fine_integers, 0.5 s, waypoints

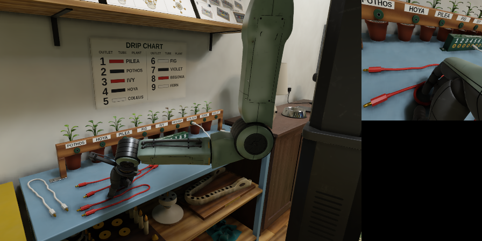R 505 130 784, 28 19 -94, 56 -83 0, 15, tips 22 32 129, 23 80 131, 8 52 89, -14 48 79. Base. Camera -109 573 1263, 56 -78 -28, -81 -59 1
50502,13013,78376,-28655,-8695,-5051,1475,2224,3214,12856,2304,7956,13052,830,5241,8928,-1362,4819,7935,0,0,0

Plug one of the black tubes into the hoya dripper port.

50694,3999,95816,-28428,-9351,-5221,1383,2224,3314,12856,2282,7951,13042,833,5245,8950,-1365,4819,7946,-4,0,2
